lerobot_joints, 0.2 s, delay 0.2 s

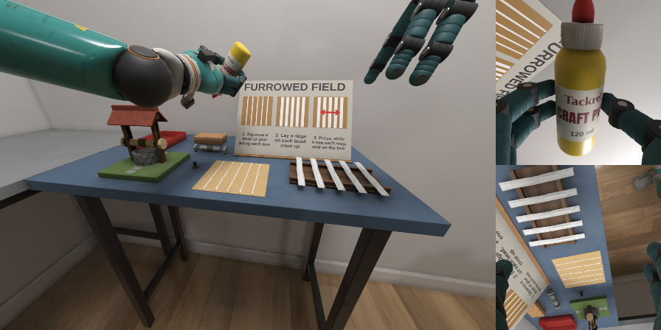R joints 84 84 -39 121 105 -88 -94, 436 -223 1011, 13 23 -96, -90 44 -1, 126, tips 0 -75 146, 12 74 147, -12 74 147. L joints 95 51 -86 105 -33 -52 -15, 661 -6 1031, 86 -49 13, 28 68 68, 38, tips 0 28 145, 12 -27 147, -12 -27 147. Torso joints 424. Base. Head -5 25. Camera 194 -9 990, 90 -8 -42, -9 -100 0
{"right_j1.pos": 83.8, "right_j2.pos": 84.5, "right_j3.pos": -39.1, "right_j4.pos": 121.2, "right_j5.pos": 104.5, "right_j6.pos": -88.3, "right_j7.pos": -93.7, "right_grip.pos": 100, "right_thumb_x.pos": 0.0, "right_thumb_y.pos": -74.9, "right_thumb_z.pos": 145.6, "right_index_x.pos": 11.5, "right_index_y.pos": 73.7, "right_index_z.pos": 146.7, "right_middle_x.pos": -11.5, "right_middle_y.pos": 73.7, "right_middle_z.pos": 146.7, "left_j1.pos": 95.3, "left_j2.pos": 51.0, "left_j3.pos": -86.3, "left_j4.pos": 104.6, "left_j5.pos": -33.5, "left_j6.pos": -52.1, "left_j7.pos": -14.8, "left_grip.pos": 30, "left_thumb_x.pos": 0.0, "left_thumb_y.pos": 27.7, "left_thumb_z.pos": 145.3, "left_index_x.pos": 11.5, "left_index_y.pos": -27.3, "left_index_z.pos": 146.8, "left_middle_x.pos": -11.5, "left_middle_y.pos": -27.1, "left_middle_z.pos": 146.6, "t1.pos": 423.8, "forward.pos": 0.0, "left.pos": 0.0, "turn_left.pos": 0.0, "pan.pos": -5.3, "tilt.pos": 24.8}

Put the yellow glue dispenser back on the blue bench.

{"right_j1.pos": 83.8, "right_j2.pos": 84.4, "right_j3.pos": -39.1, "right_j4.pos": 121.2, "right_j5.pos": 104.5, "right_j6.pos": -88.3, "right_j7.pos": -93.7, "right_grip.pos": 100, "right_thumb_x.pos": 0.0, "right_thumb_y.pos": -74.9, "right_thumb_z.pos": 145.6, "right_index_x.pos": 11.5, "right_index_y.pos": 73.6, "right_index_z.pos": 146.8, "right_middle_x.pos": -11.5, "right_middle_y.pos": 73.6, "right_middle_z.pos": 146.8, "left_j1.pos": 99.0, "left_j2.pos": 64.0, "left_j3.pos": -92.8, "left_j4.pos": 98.2, "left_j5.pos": -58.7, "left_j6.pos": -41.6, "left_j7.pos": -20.4, "left_grip.pos": 18, "left_thumb_x.pos": 0.0, "left_thumb_y.pos": 13.6, "left_thumb_z.pos": 141.2, "left_index_x.pos": 11.5, "left_index_y.pos": -14.6, "left_index_z.pos": 143.7, "left_middle_x.pos": -11.5, "left_middle_y.pos": -15.4, "left_middle_z.pos": 143.6, "t1.pos": 423.9, "forward.pos": -0.3, "left.pos": -0.1, "turn_left.pos": 0.0, "pan.pos": -5.2, "tilt.pos": 24.8}
